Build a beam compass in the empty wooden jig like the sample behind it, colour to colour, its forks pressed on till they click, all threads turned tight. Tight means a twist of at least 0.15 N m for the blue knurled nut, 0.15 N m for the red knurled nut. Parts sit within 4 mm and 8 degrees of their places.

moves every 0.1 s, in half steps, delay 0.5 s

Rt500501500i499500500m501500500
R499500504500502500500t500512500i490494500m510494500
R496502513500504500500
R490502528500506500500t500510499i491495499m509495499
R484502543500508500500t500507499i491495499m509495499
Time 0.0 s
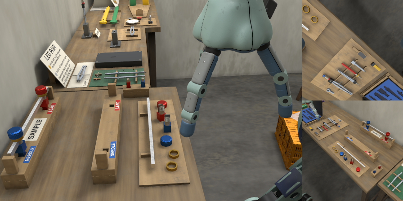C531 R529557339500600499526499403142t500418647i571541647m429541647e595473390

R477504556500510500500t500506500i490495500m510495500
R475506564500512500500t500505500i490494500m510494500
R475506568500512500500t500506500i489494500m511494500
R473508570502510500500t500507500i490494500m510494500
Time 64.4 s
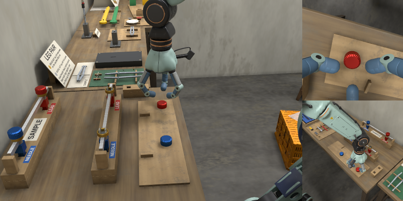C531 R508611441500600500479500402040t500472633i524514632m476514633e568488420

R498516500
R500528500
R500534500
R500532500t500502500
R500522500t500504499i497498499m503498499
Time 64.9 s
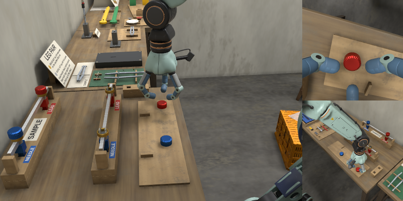C531 R508612441500600500479500402040t500472633i524514632m476514633e567489420

R500514500t500503500i497498500m503499500
R500508500t500502499i498499499m503499499
Rt500499500i500500501m500500501
Rt500501499i498499499m502498499
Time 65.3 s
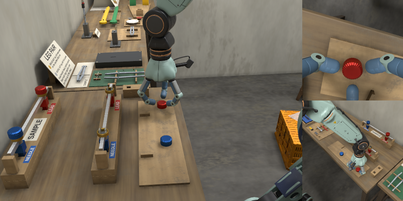C531 R508618441501600500479500402040t500472633i524514632m476514633e564492421

Rt500503501i497498501m503498501
Rt500504500i496498500m504498500
Rt500504501i496498501m504498501
Rt500504500i496498500m504498500
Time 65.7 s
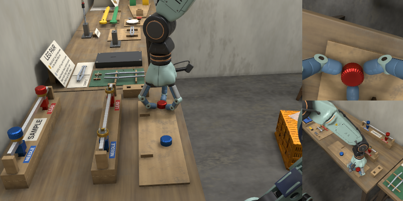C531 R508621441500600500479500402034t500476632i522512632m479513632e562494421

Rt500500499i498499499m502499499
Rt500501497i496497496m504497496
Rt500503497i494496495m506496495
Ri494497496m506497496
hold
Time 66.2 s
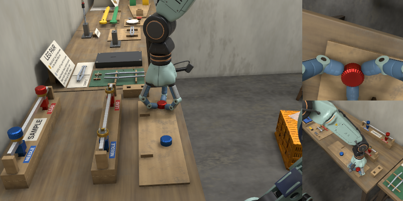C531 R508621441500600500479500402027t500479633i519511633m482511633e562494421

Ri495498498
hold
R500498500
R500490500
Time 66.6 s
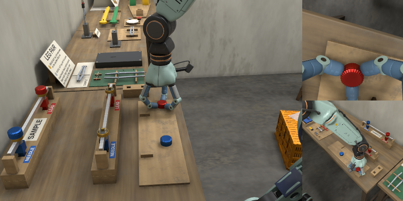C531 R508621441500600500479500402025t500478632i518510632m483509632e562494421

R500478498500498500500
R492452497500486500500
R479430495500472500500
R462424487500452500500
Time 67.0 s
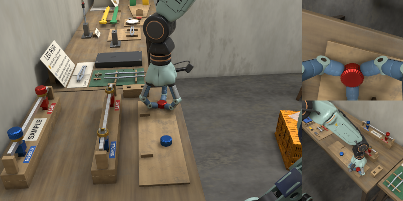C531 R508621441500600500479500402025t500479632i518510632m483510632e562494421

R445430479500434500500
R430436475500428500500
R420440475500426500500
R418448473500426500500
